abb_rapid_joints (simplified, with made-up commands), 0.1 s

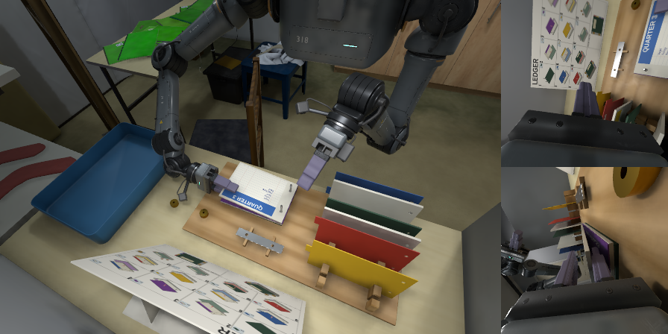R joints 44 52 -77 81 -28 53 -60, 460 -144 50, -1 98 -17, 0 -17 -98, 29. L joints 10 0 -23 134 3 -94 104, 495 79 259, 72 -25 -65, -67 0 -74, 0. Torso joints 411. Base. Camera 817 141 704, -55 -33 -77, -43 90 -7
T_ROB_R: MoveAbsJ [44.2,51.7,-77.3,80.7,-27.6,52.8,-59.5], v10, fine, tool0;
T_ROB_R: g_MoveTo 29.0;
T_ROB_L: MoveAbsJ [10.1,0.2,-22.7,133.8,3.4,-93.8,104.3], v10, fine, tool0;
T_ROB_L: g_MoveTo 0.0;
Set_torso [411.4];
Set_base [0.0,0.0,0.0];

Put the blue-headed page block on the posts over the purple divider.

T_ROB_R: MoveAbsJ [46.9,55.3,-78.7,83.2,-30.5,49.8,-60.0], v150, fine, tool0;
T_ROB_R: g_MoveTo 28.9;
T_ROB_L: MoveAbsJ [10.1,0.2,-22.7,133.8,3.4,-93.8,104.4], v10, fine, tool0;
T_ROB_L: g_MoveTo 0.1;
